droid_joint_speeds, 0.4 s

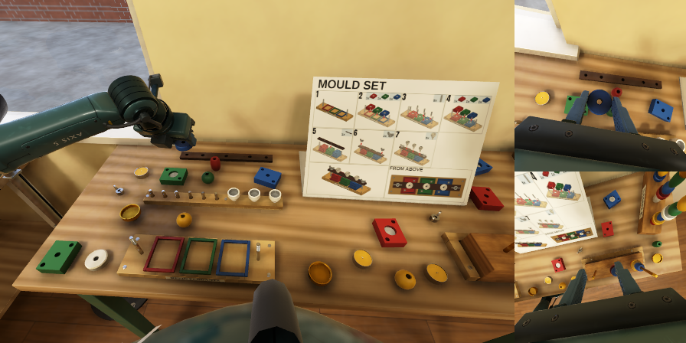R joints 117 83 -92 90 -89 101 6, 423 -521 301, 25 0 -97, 0 -100 0, 51. L joints 73 48 -75 100 -126 70 48, 590 218 134, 57 -6 -82, -10 -99 0, 42. Torso joints 421. Base. Camera 111 4 502, 71 4 -70, 5 -100 0

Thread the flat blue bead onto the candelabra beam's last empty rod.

[0.00, 0.00, 0.00, 0.00, 0.00, 0.00, 0.00, 0.53, 0.06, -0.15, 0.03, 0.48, 0.04, 0.20, 0.05, 0.67, 0.000, 0.000, 0.000, 0.000]
